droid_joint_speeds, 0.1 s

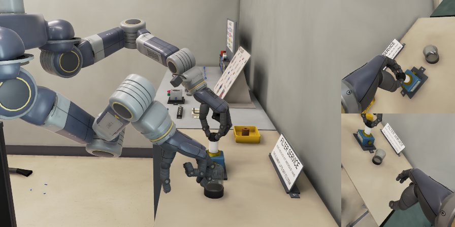R joints -44 57 70 121 -26 -113 -66, 442 -199 123, 1 1 -100, 93 38 1, 66, tips 15 6 124, 24 87 125, 6 88 125, -10 40 66, -22 39 60. L joints 41 101 -101 97 78 -47 39, 545 111 124, -1 0 -100, -90 43 1, 15, tips 15 -32 124, 24 -61 125, 6 -63 125, -10 -43 56, -22 -42 51. Torso joints 576. Base. Camera 401 -905 491, 2 96 -28, 100 -2 -1

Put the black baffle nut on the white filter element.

[0.00, 0.00, 0.00, 0.00, 0.00, 0.00, 0.00, 0.31, 0.000, 0.000, 0.000, 0.000, 0.000, 0.000, 0.000, 0.000, 0.000, 0.000, 0.000, 0.000, 0.000, 0.000, 0.000, 0.12, -0.43, 0.37, -0.43, 1.08, -0.16, -2.48, 1.00, -0.001, 0.010, 0.000, 0.000, 0.000, 0.000, 0.000, 0.000, 0.000, 0.000, 0.000, 0.000, 0.000, 0.000, 0.000, 0.000, 0.000, 0.000, 0.00]
